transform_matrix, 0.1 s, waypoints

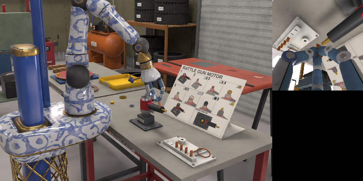R 352 -215 193, 24 -20 -95, 93 31 17, 0, tips 0 -7 145, 7 3 146, -7 3 146. Base. Camera -424 -1263 637, 51 81 -30, 85 -53 0
matrix: -0.262 0.934 0.241 0.352 0.929 0.312 -0.200 -0.215 -0.262 0.172 -0.950 0.193; gripper: 0.000; thumb: 0.000 -0.007 0.145; index: 0.007 0.003 0.146; middle: -0.007 0.003 0.146
base: 0.000 0.000 0.000

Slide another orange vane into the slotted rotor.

matrix: -0.254 0.935 0.246 0.356 0.934 0.303 -0.190 -0.197 -0.252 0.181 -0.951 0.207; thumb: 0.000 0.000 0.142; index: -0.004 -0.003 0.139; middle: 0.004 -0.002 0.139
base: 0.000 0.000 0.001
